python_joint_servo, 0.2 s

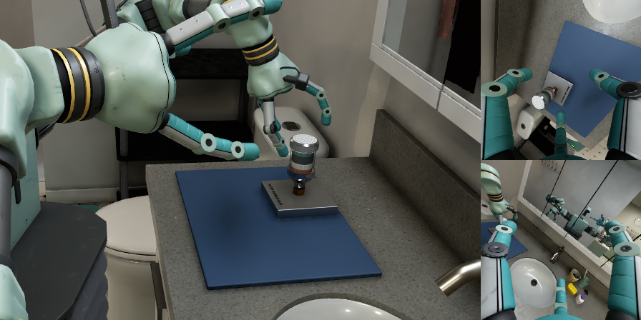R joints 97 51 -34 140 -129 83 -58, 395 -104 487, 71 70 -7, 70 -71 -1, 142, tips 0 -82 147, 71 41 147, -71 41 147. L joints 127 67 -105 117 -126 107 -98, 482 375 232, 43 10 -90, -32 -91 -25, 99, tips 0 58 147, 50 -29 147, -50 -29 147. Torso joints 315. Base. Camera 441 -700 675, -4 90 -43, 99 8 6
right.servo_j([1.696, 0.891, -0.589, 2.444, -2.255, 1.442, -1.009])
right.gripper.move(0.142)
right.move_thumb(0.000, -0.082, 0.147)
right.move_index(0.071, 0.041, 0.147)
right.move_middle(-0.071, 0.041, 0.147)
left.servo_j([2.208, 1.166, -1.826, 2.039, -2.204, 1.868, -1.705])
left.gripper.move(0.099)
left.move_thumb(0.000, 0.058, 0.147)
left.move_index(0.050, -0.029, 0.147)
left.move_middle(-0.050, -0.029, 0.147)
torso.move(0.315)
base.move(0.000, 0.000, 0.000)

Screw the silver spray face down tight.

right.servo_j([1.704, 0.889, -0.590, 2.436, -2.251, 1.445, -1.013])
left.servo_j([2.259, 1.129, -1.838, 2.202, -2.268, 1.835, -1.559])
left.gripper.move(0.100)
left.move_index(0.051, -0.029, 0.147)
torso.move(0.313)
